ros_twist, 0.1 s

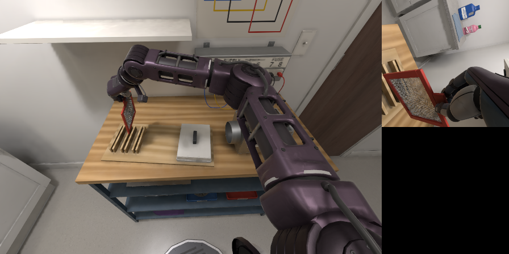R 617 39 247, 49 -11 -86, 23 97 0, 0, tips 14 34 104, 18 47 104, 4 46 103, -8 34 55, -18 33 50. Base. Camera 127 -29 568, 64 -23 -73, -34 -94 0

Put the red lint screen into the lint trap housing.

twist: {linear: {x: -0.077, y: -0.198, z: 0.090}, angular: {x: 0.02, y: 0.01, z: 0.40}}
gripper: {position: 0.000}
thumb: {thumb_x: 0.000, thumb_y: 0.000, thumb_z: 0.000}
index: {index_x: 0.000, index_y: 0.000, index_z: 0.000}
middle: {middle_x: 0.000, middle_y: 0.000, middle_z: 0.000}
ring: {ring_x: 0.000, ring_y: 0.000, ring_z: 0.000}
little: {little_x: 0.000, little_y: 0.000, little_z: 0.000}
cmd_vel: {linear: {x: 0.000, y: 0.000}, angular: {z: 0.00}}
